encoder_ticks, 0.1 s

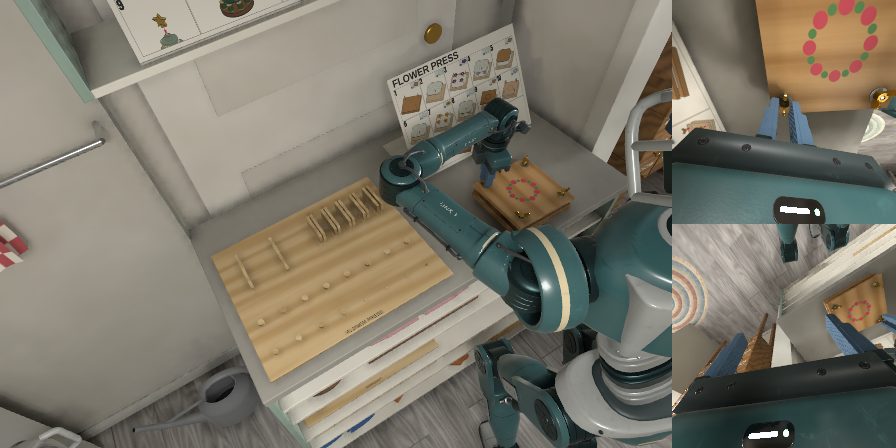R joints 156 51 -111 117 -41 102 -117, 287 -205 322, 0 0 -100, 0 100 0, 110. L joints 96 35 -94 101 -85 88 -22, 455 129 78, 0 0 -100, -100 -4 0, 16. Torso joints 342. Base. Camera -301 538 980, 62 0 -79, -15 -98 -12
3819,2629,783,3377,1583,3203,717,110,3140,2451,975,3200,1076,3054,1796,16,342,0,0,2048

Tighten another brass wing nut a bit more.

3819,2630,783,3377,1583,3203,717,110,3160,2440,989,3198,1098,3075,1876,26,342,0,0,2048
